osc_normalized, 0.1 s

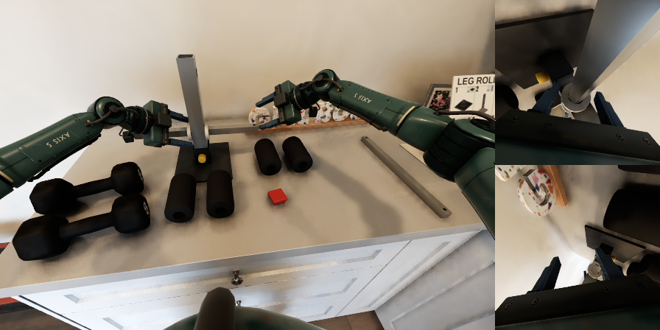R 697 -126 149, 45 69 -57, -77 -2 -64, 66. L 666 109 125, 48 -68 -55, 76 0 65, 66. Base. Head -7 40. Camera 114 -10 442, 76 -9 -64, -12 -99 0

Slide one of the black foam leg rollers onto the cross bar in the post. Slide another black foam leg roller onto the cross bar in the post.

[-0.010, -0.064, -0.012, -0.056, -0.019, 0.040, -0.20, -0.041, 0.056, 0.046, 0.007, 0.000, -0.007, -0.19, 0.000, 0.000, 0.000, 0.000, 0.000]
